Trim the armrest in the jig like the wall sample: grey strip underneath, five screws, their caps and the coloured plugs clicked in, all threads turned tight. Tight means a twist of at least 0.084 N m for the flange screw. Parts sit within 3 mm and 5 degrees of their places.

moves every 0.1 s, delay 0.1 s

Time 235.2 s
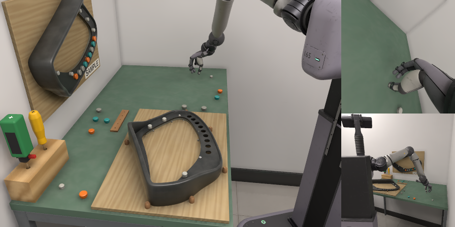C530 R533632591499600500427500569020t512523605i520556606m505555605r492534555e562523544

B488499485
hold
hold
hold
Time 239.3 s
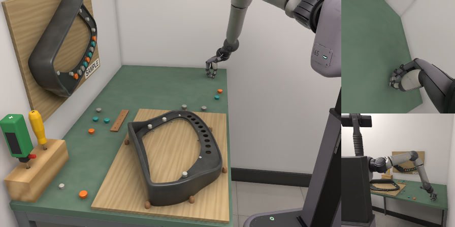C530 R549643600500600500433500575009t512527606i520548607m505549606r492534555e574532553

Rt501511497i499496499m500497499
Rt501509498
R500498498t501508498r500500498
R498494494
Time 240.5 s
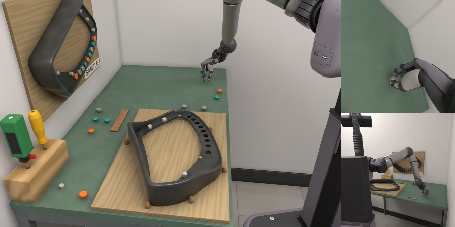C530 R540638578500600500427499569008t512529605i521548606m505549606r492535550e561524539

R476494437500494500500
R476494437500494500500
R476494437500493500500
R476494438500493500500
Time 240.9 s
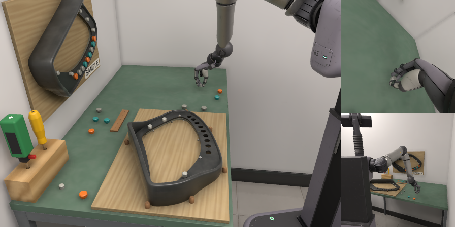C530 R531636557500600500423500563008t512529605i521548606m505549606r492535550e553521523

R476494438499493500500
R476494438499494500500
R476493437500494500500t502508498m500497499
R476493437500494500500
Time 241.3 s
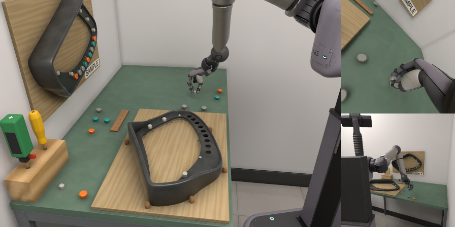C530 R523634536500600500418500557008t512529605i521548606m505549606r492535550e549519506

R476493437500493500500
R476494437500493500500
R476494438500493500500
R478496441500493500500
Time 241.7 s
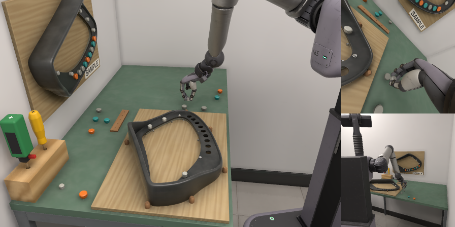C530 R515632515500600500414500551008t513529605i521548606m505550606r492535550e550518487

R480499447500494500500
R486505460
R491510473499498500500e502512482
R495509486e499509493
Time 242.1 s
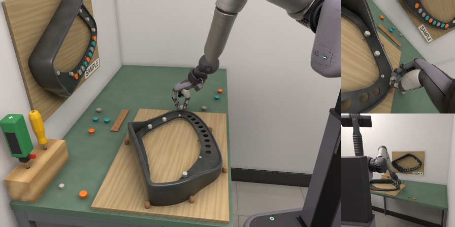C530 R508632497500600501411500545008t513529605i521548606m505550606r492535550e553520472

Re498504500
R500501498
hold
hold
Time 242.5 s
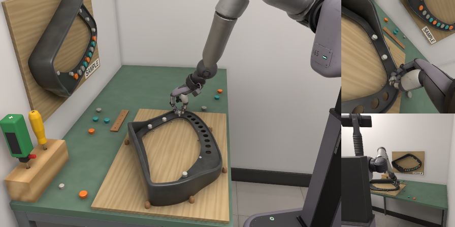C530 R507634493500600500410501544008t513529605i521548606m505550606r492535550e553522470

hold
hold
hold
R501499501501500500500
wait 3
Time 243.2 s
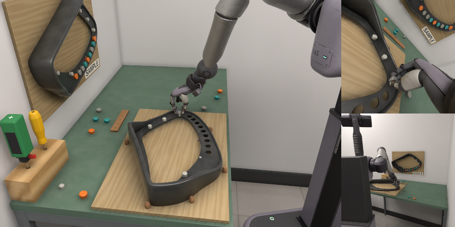C530 R507634494500600500410500544008t513529605i521548606m505550606r492535550e553522470

R501502499e498501505
R501504499
R501505499
R501504499e496503507
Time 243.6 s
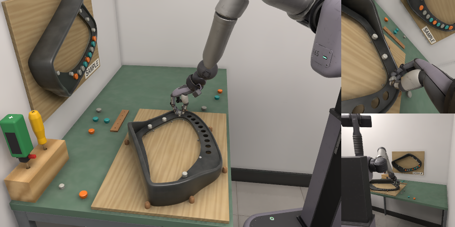C530 R507635493500600500410500544008t513529605i521548606m505550606r492535550e552522471

R501503499e497501506
R501501500t503508498i498494498e498500505
Re499501501
hold
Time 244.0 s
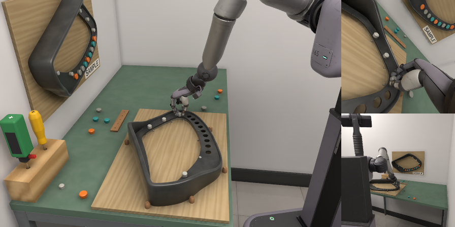C530 R507636493500600500410500544008t513529605i521548606m505549606r492535550e551523473

hold
hold
hold
R501500499
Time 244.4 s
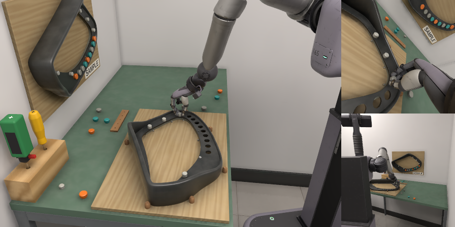C530 R507636493500600500410500544008t514528605i521548606m505549606r492535550e551523472

hold
hold
Rt500504499i499497499m500499500
R501500499t500499500i500499500m500499500
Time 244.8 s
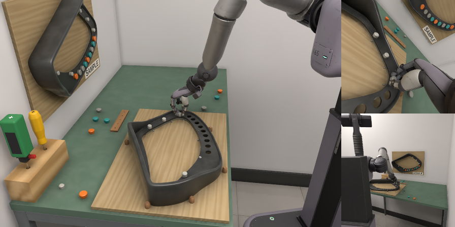C530 R507636493500600500410500544008t514528605i521548606m505549606r492535550e551523472

Rt500498500i500502500m500502500
Rt500497500i500503500m500503500
Rt500496500i500504500m500504500
Rt500495500i500508500m500507500r500500501
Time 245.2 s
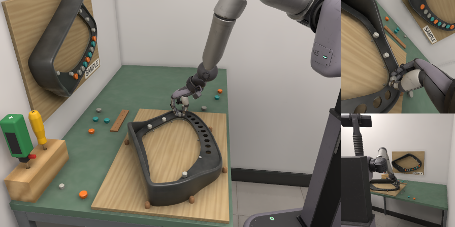C530 R507636493500600500410500544012t513526605i521550606m505551606r492535550e551523472

Rt500497500i500508499m500504500r500499503
Ri499507498m500502499r500499504
Rt499500499i499502499r500499504
Ri499499500
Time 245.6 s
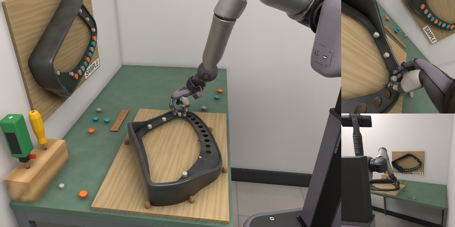C530 R507636493500600500410500544022t513522605i520558605m505556606r492534552e551523472

R500495500i500497500r500500502
R500489501
R497486506500497501500i500499500
R491487514500492501500
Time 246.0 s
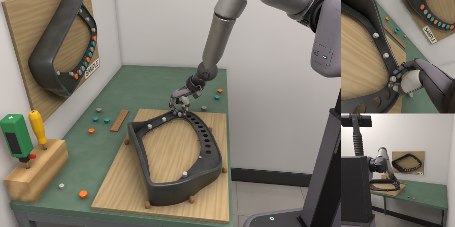C530 R507635493501600500410500544021t513523604i520556605m505555605r492534555e552522472

R486492521500486500500
R484496524500482500500
R484498524500479500500
R484499524500477500500
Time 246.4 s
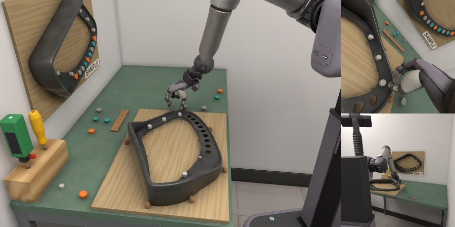C530 R503632499500600501405500532021t512523604i520556605m505555605r492534555e550519484

R483500526500477500500
R483500528500477500500
R482501529499477500500
R482500529499477501500
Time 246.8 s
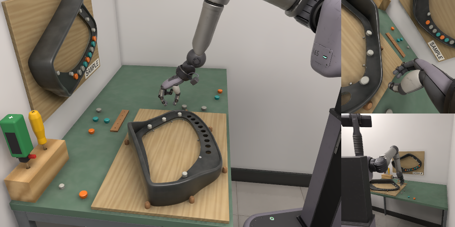C530 R497632508501600500400500506021t512523604i520556605m505555605r492534555e549520505

R482500529500477501500
R482500528500477501500
R483500525500479500500
R486500524501483501500
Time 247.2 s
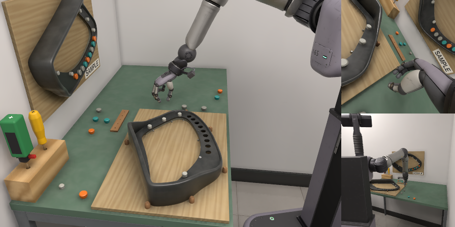C530 R491633516500600499402500479021t512523604i520556605m505555605r492534555e554528530

R491498521501489501500
R496497513
hold
R500498500
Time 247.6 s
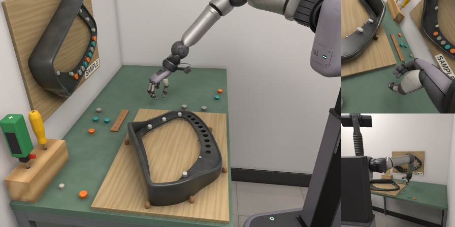C530 R487633524500600500407500464021t512523604i520556605m505555605r492534555e562540544

hold
hold
B501500501
B504500507
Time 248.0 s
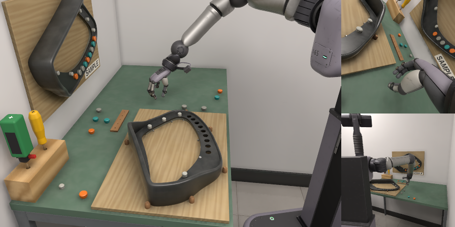C530 R486633524500600500407500463021t512523604i520556605m505555605r492534555e563541545

B511501518
B519502532
B527504545
B533505557
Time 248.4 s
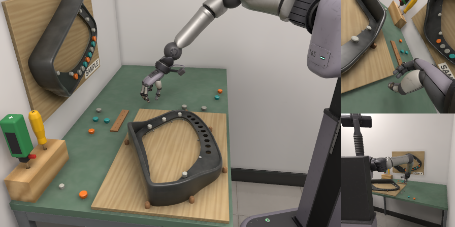C530 R478633513500600500410500457021t512523604i520556605m505555605r492534555e554541540

B538505565
B541506571
B544507575
B545507577
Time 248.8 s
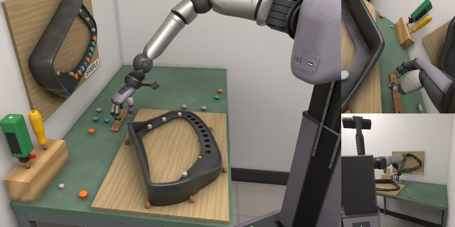C530 R454633475500600500420500440021t512523604i520556605m505555605r492534555e526541518

B544507576
B541507573
B538506566
B533504558
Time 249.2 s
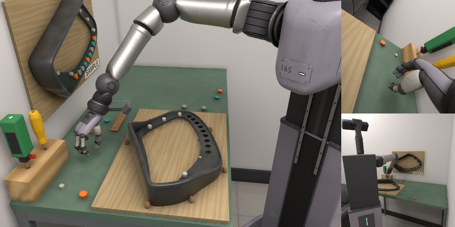C530 R438633427500600500435500424021t512523604i520556605m505555605r492534555e498541486

B527503547
B520502535
B513502521
B505501509
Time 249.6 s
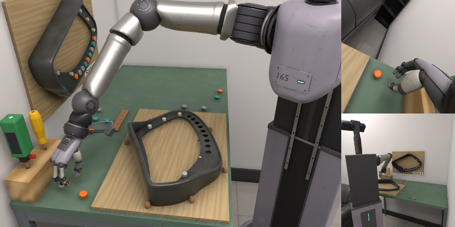C530 R433633399500600500445500416021t512523604i520556605m505555605r492534555e484540462

hold
hold
hold
hold
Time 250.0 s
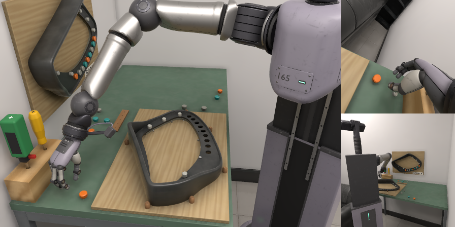C530 R434633398500600500446500416021t512523604i520556605m505555605r492534555e483541459

hold
hold
hold
R496491504500496500500
